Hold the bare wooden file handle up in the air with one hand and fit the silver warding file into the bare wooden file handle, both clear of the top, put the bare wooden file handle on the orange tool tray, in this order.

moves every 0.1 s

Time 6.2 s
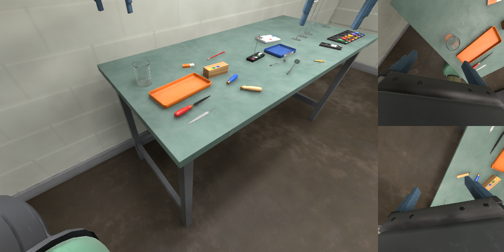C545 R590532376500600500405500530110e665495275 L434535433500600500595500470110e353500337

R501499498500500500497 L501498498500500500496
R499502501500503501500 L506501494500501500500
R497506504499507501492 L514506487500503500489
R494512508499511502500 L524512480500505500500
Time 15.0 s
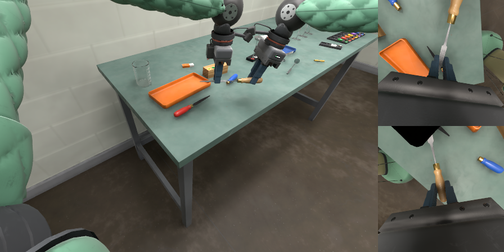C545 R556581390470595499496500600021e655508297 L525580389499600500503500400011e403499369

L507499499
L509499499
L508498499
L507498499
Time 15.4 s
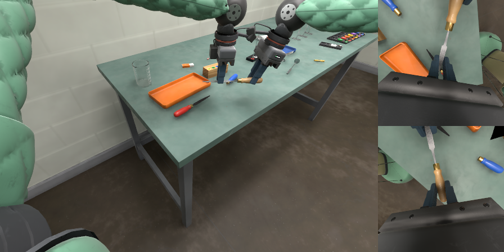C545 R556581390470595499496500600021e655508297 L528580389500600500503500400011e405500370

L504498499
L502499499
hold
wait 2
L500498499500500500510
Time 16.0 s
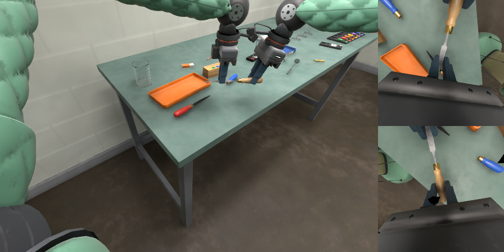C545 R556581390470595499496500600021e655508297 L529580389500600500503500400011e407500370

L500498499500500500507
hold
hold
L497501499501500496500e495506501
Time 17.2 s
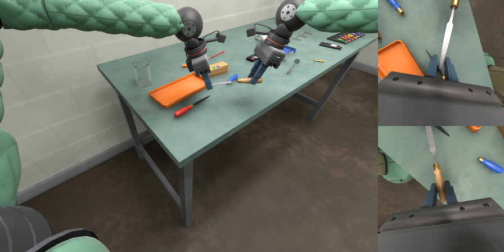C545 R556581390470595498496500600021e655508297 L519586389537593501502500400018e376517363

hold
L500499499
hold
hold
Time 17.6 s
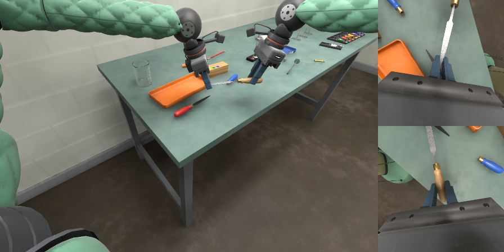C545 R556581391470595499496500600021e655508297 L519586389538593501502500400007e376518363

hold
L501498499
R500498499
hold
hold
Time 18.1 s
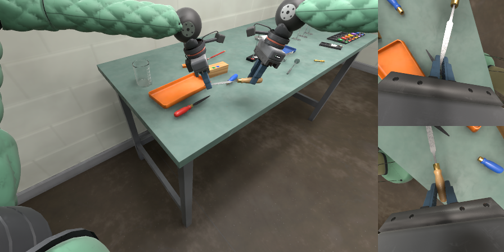C545 R556581391470595499496500600021e655508297 L519586390538593501502500400007e375517363

R500499498
L501497499504499502500e508494503
L501494499509499506500
L502491499513499509500
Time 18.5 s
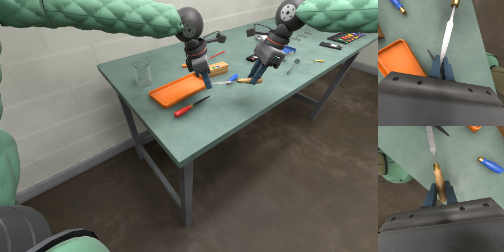C545 R556581390470595498496500600021e655508297 L519585390534594507503506400007e377514363

L502489499515498510500
R500498499 L505491500515498508500e523477504
L510494500515499504500
L512497500507500501500
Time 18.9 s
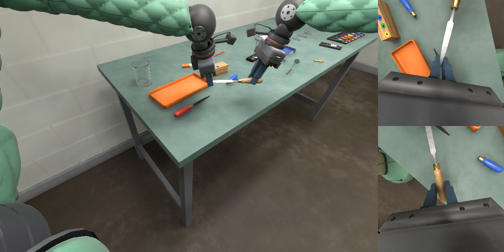C545 R556581391470595499496500600021e655508297 L520582390524593527504527404007e384505363

L510499498495500500500
L509499498486500499500
R495499498500499502500 L509499498483501498500
R494499498 L509499498484501497500e509513509
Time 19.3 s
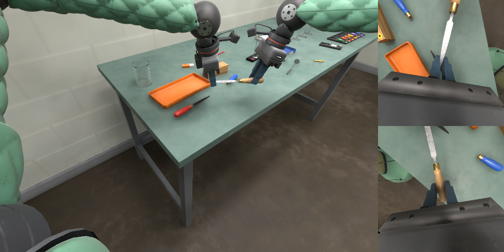C545 R557581391471596499496500600021e655508297 L522583390523596516504516401007e387507365

L509498498488500498500e510510508
L509497498493500498500e510509508
L508497498497500498500e509508507
Le507505505
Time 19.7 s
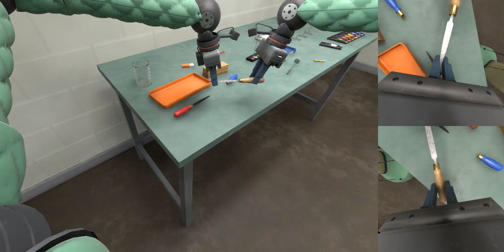C545 R558581391471596499496500600021e655508296 L524582389523597501504501400007e388508366

hold
R493499498
L504498498
L499498498
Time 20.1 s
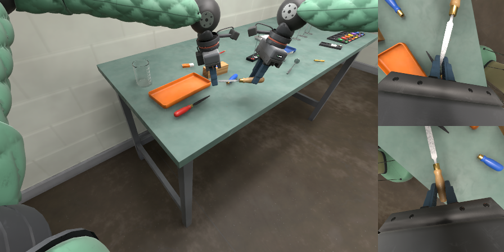C545 R557581391471596498496500600021e655508296 L523582389524597501504501400007e388508366

L496498498
L494499499
L495499499
hold
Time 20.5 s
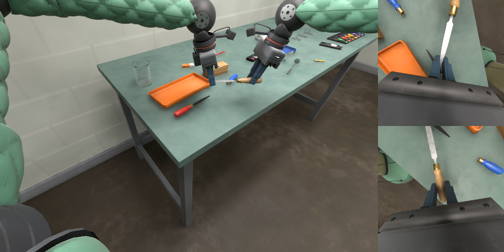C545 R556581390469595498496500600021e655508297 L521582389525597501503501400007e385510365

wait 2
L500499499
hold
L500498499
hold
L500498499500500500519
hold
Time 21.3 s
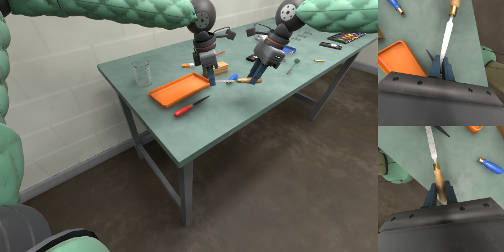C545 R556581390469595498496500600021e655508297 L522582389525597501503501400007e385510365

hold
hold
L500495498
L499485498500500501500
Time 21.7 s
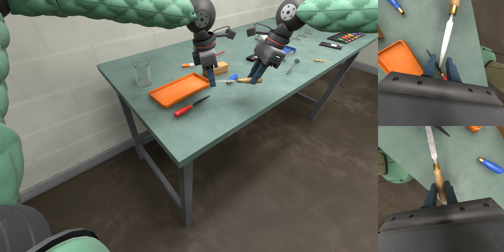C545 R556581390469595498496500600021e655508297 L521581389525597501503500400026e384510365

L497474495500500501507
L494467487e496490494
R497498500500499500500 L489468477500500500512e490489490
R488498505500496499500 L483475466e484493488
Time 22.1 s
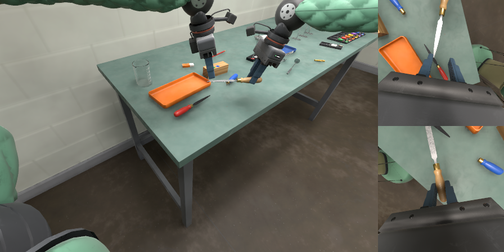C545 R555580391469595498494500600021e655508297 L517569383525597501503501400038e381505361

R477499511500493499500 L480483460500500500504e480498488
R466500517501489499500 L480488462e482500489
R460501520501486499500 L483489467e485499490
R457501522501485499500 L488491475e490500493
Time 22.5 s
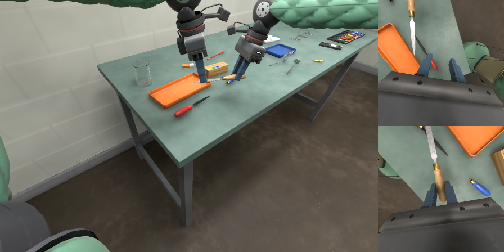C545 R541581399472596493477500597021e644509309 L510564368525597502504501400042e372503355

R456500522501485499500 L493494483e495501497
R456500522501485499500 L498497491
R456500522501485499500 L500498496500500500503
R456500522501485499500e449514535
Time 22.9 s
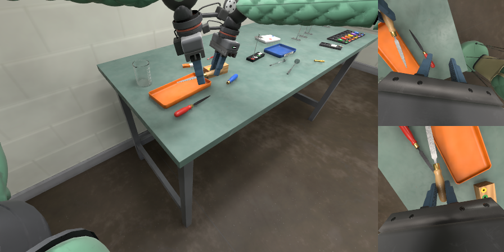C545 R522582409476596488456500590021e626513324 L509564365525597502504501400043e370503353

R456500521501485499500e447512532
R457501521501485499500e447514529
R463507519501486499500e451518526
R472518514501489500500e460522522
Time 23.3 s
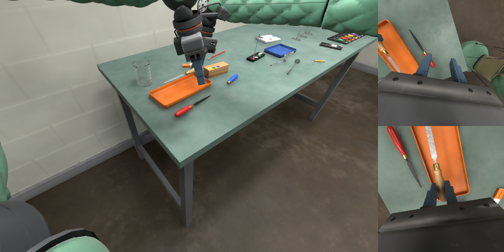C545 R505585418480597484438501579021e607516335 L509564365525597502504501400045e370503353

R483525508501492500500
R494523503501495500500
R499514500
R501506498
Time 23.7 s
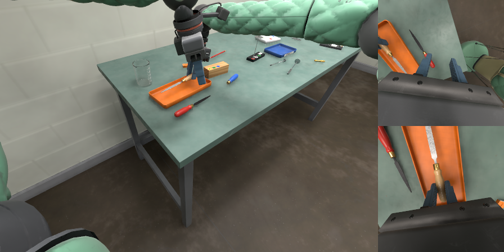C545 R502594419481597483434500575021e601522338 L509564365525597502504501400045e371502353

hold
hold
R500498499
hold
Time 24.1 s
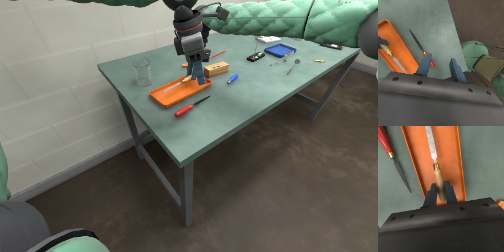C545 R502594419481597483434500575021e601522338 L509564365525597502504501400045e370503353

hold
R502498499 L502499498
hold
hold
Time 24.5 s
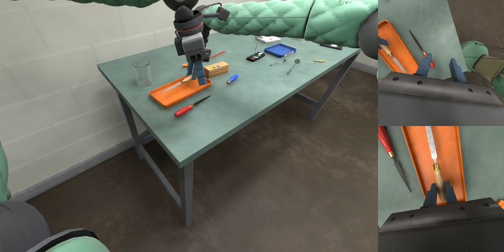C545 R502594419481597483434500575021e601522338 L509564365525597502504501400045e371502353

L501498499
hold
R501499498
R501505498
R501513499
R500516499
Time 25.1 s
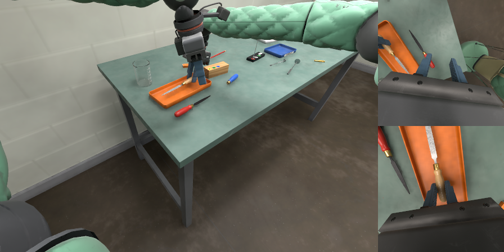C545 R502598419481597483434500575021e601524339 L509564365525597502504501400045e371502353

R501513499
R501508499e493508504
R501504499
hold
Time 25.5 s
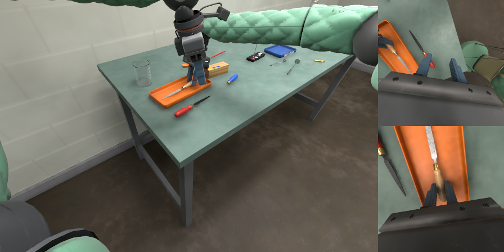C545 R502601419481597483434500575021e601526339 L509564365525597502504501400045e371502353

hold
hold
R501499499500500500512
hold
hold
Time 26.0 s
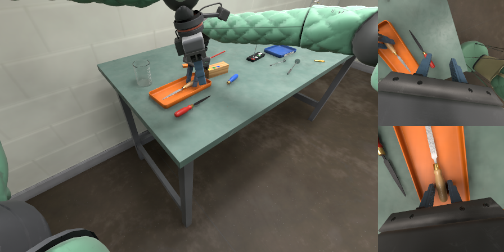C545 R503602419481597483434500575033e601526339 L509564365525597501504501400045e371502353

hold
R500495498
R500486498
R501476499501500500507
R501467499
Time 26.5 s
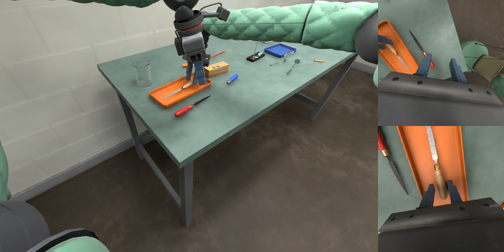C545 R502597419481597484434500575034e601524339 L509564365525597501504501400045e371502353

R501463498500500500509e492488500
R500464498
R500467499
R500477499
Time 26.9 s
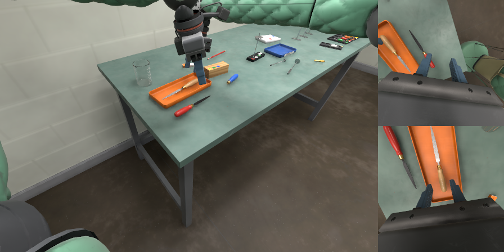C545 R502583419481597484434500575043e601517337 L509563365525597502504501400045e371502353

R501484499
R501492498
hold
hold
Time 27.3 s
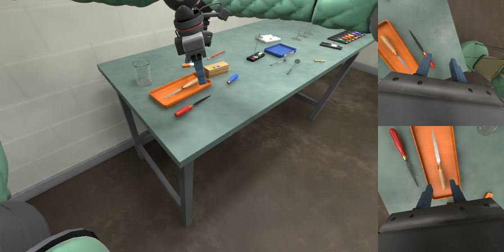C545 R503579419481597484434500575043e601515337 L509563365525597501504501400045e371502353

hold
hold
hold
hold
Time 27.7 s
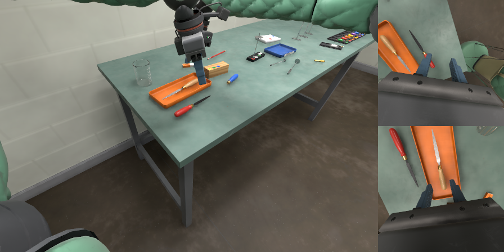C545 R503579419481597483434500575043e601515337 L509563365525597502504501400045e371502353

hold
hold
hold
hold
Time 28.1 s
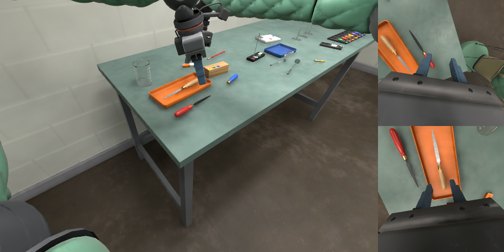C545 R503579419481597483434500575043e601515337 L509563365525597502504501400045e371502353

done
